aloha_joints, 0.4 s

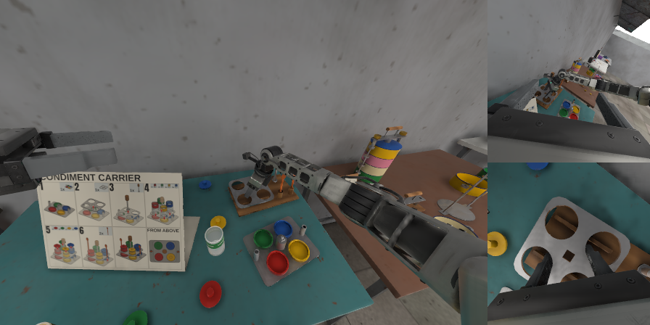R joints 56 24 -58 58 -115 68 -28, 596 -160 53, 22 27 -94, 79 -62 0, 62. L joints 29 29 12 131 -87 84 -4, 387 142 431, 40 -90 -19, -89 -43 16, 110. Torso joints 472. Base. Camera 125 -20 560, 78 -18 -60, -23 -97 0
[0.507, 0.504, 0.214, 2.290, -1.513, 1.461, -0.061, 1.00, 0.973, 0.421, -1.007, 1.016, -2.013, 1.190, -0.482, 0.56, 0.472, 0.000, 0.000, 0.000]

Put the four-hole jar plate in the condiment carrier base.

[0.508, 0.505, 0.214, 2.290, -1.512, 1.461, -0.060, 1.00, 0.898, 0.639, -0.949, 1.511, -2.005, 1.337, -0.284, 0.46, 0.472, 0.000, 0.000, 0.000]
